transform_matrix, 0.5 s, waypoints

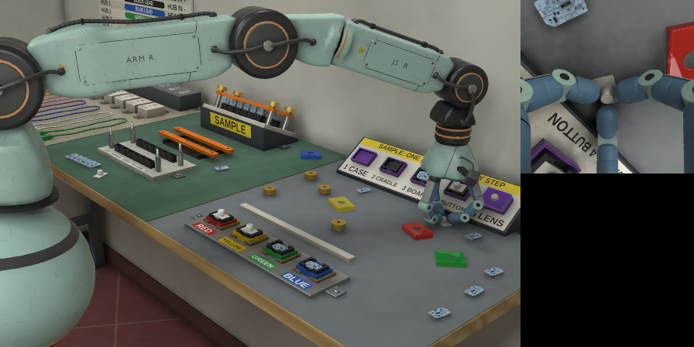R 601 -325 806, -1 0 -100, -47 88 1, 16, tips 0 -16 133, 14 8 133, -14 8 133. Base. Camera -369 -965 1327, 60 71 -36, 76 -65 0
matrix: -0.881 -0.474 -0.007 0.601 -0.474 0.881 0.002 -0.325 0.006 0.005 -1.000 0.806; gripper: 0.016; thumb: 0.000 -0.016 0.133; index: 0.014 0.008 0.133; middle: -0.014 0.008 0.133
base: 0.000 0.000 0.000

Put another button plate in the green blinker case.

matrix: -0.881 -0.474 -0.006 0.602 -0.474 0.881 0.001 -0.325 0.005 0.004 -1.000 0.807; gripper: 0.000; thumb: 0.000 -0.010 0.133; index: 0.006 0.003 0.132; middle: -0.008 0.004 0.132
